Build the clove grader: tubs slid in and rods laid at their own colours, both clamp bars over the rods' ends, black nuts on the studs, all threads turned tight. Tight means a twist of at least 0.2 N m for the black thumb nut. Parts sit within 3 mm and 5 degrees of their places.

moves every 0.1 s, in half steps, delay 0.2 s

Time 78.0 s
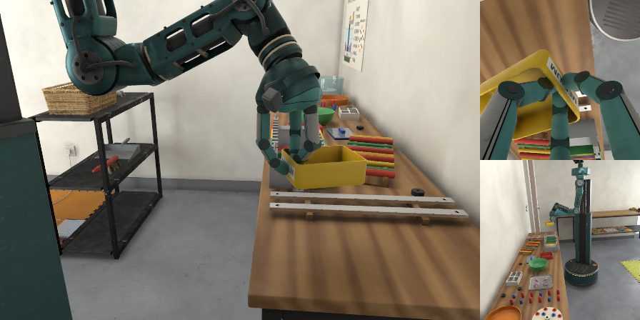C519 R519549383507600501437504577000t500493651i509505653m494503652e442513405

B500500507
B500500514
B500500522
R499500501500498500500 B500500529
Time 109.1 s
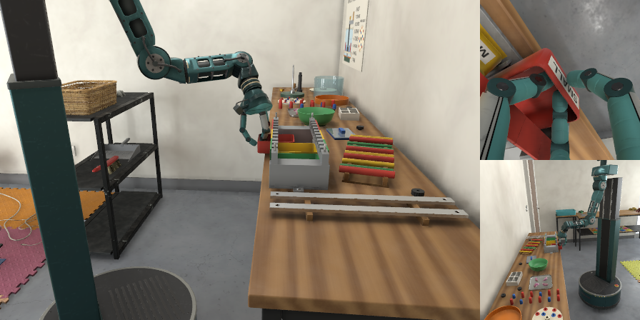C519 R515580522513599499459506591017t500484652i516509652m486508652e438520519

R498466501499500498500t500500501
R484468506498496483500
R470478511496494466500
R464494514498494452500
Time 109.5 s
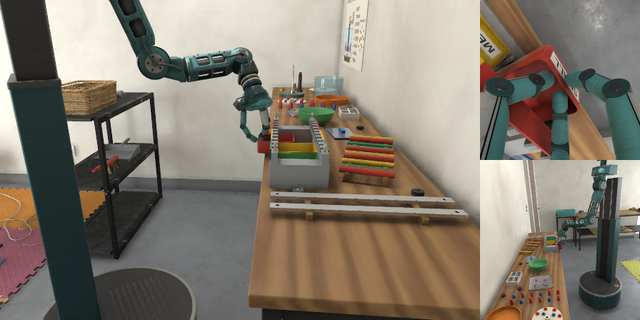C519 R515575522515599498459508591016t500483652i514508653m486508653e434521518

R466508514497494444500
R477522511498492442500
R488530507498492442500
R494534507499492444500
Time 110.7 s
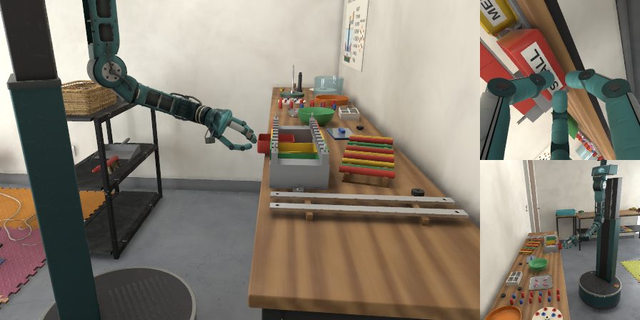C519 R508581527585553503470543585016t500484653i514508653m486508653e407524508

R513500497t500505498i495497497m506497497
R528500497502502500500t500501500i499500500m501500500
R540500496t500503499i496498499m504498499
R545498495t500505498i493496497m507496497
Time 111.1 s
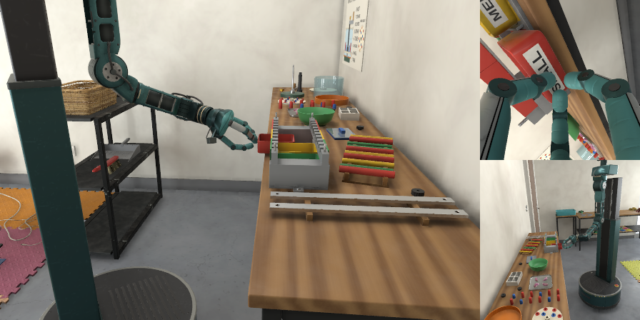C519 R512581526585553503471542586010t500486652i512507651m488507652e409524509

R545498495t500499501i501501501m499501501
R540500496
R533500498
R523500498
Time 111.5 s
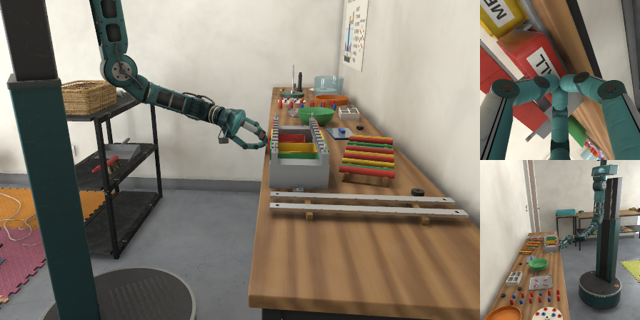C519 R520581525585553503471542586008t500487652i510506651m490506652e415524513

R513500499t500499500
R504500499
hold
hold
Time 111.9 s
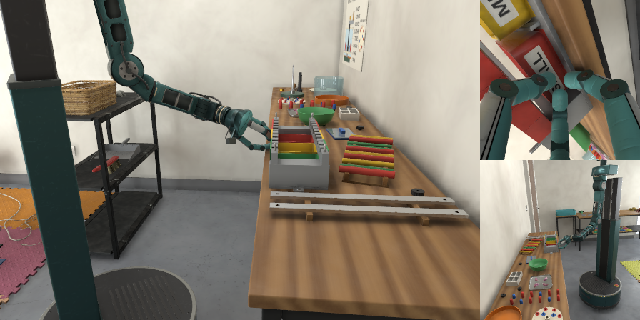C519 R523581525585553503471542586012t500486652i512507652m488507653e418524514

hold
R479496503t500495500i505503500m495503500
R457490506500500502500t500490500i509505500m491505500
R445476507501506515500
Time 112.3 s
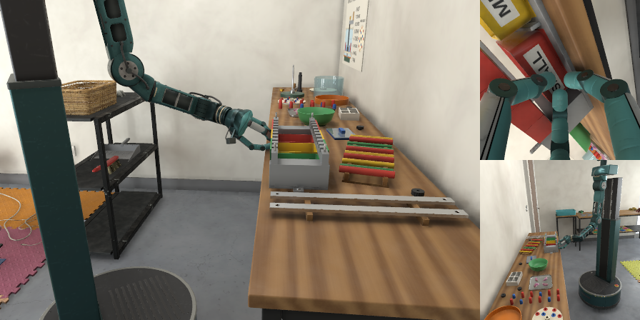C519 R522581525585553502471542586014t500484653i513508652m487508653e417524514

R443460506501512529500
R457446506502514544500t500498500
R476434506504516550500
R490414508502512540500
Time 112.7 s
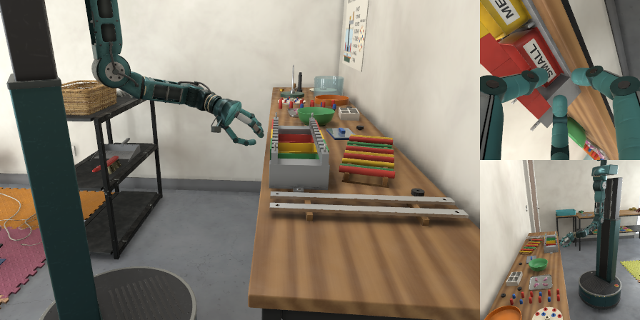C519 R509572526569572496470534589032t500475653i521512652m479512653e409524509

R495402505501506523500
R498414500500502510500
R500438498
R500468500
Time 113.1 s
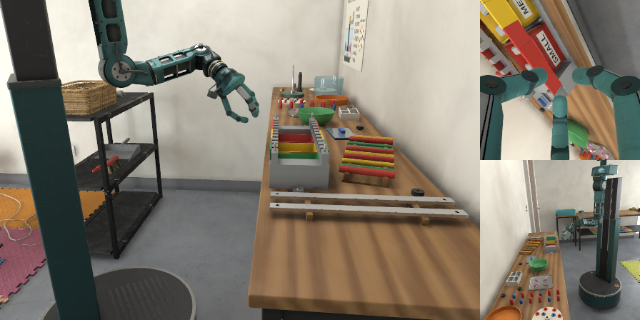C519 R508555527557582494469529590033t500475653i521512652m479512653e414524512

hold
hold
hold
hold
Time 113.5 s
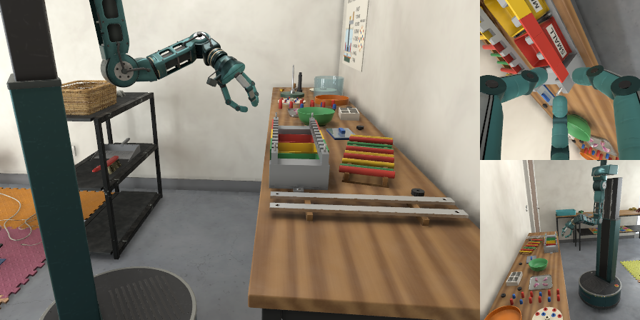C519 R508551527557582494469529590033t500475653i521512652m479512653e415524513

B500500493
B500500479
R500500498 B500500463
R501500496 B500500450
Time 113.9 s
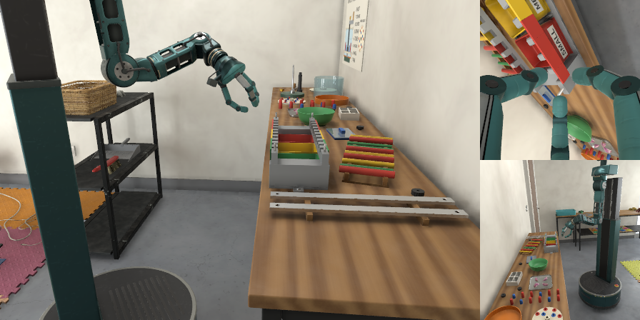C519 R508551524557582492471529591033t500475653i521512652m479512653e415524512

R501500496502502500500 B500500439
B500500432
R500498498500500500500 B500500427
B500500427
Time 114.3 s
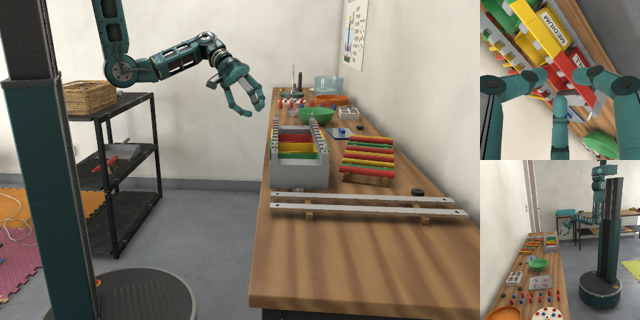C519 R511551500554582481490528595033t500475653i521512652m479512653e417524509

R500500500 B500500429
B500500434
B500500442
B500500453
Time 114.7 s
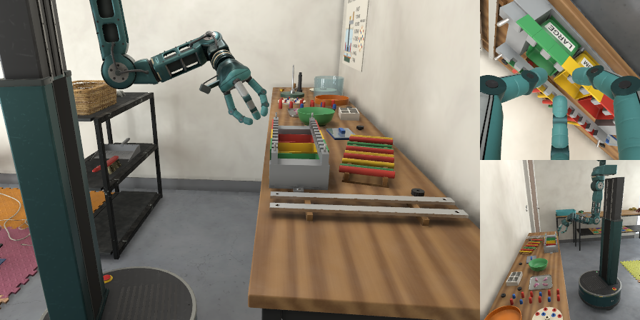C519 R509551479550582472508529596033t500475653i521512652m479512653e418524504

R500500502 B500500467
B500500482
B501500492
R501500502 B505500491
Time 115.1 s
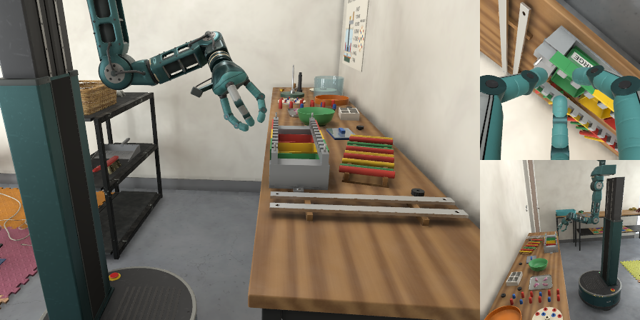C519 R505551466546582466518529594033t500475653i521512652m479512653e418524501

R501500502 B512500480
B520499467
B527499456
B533499448
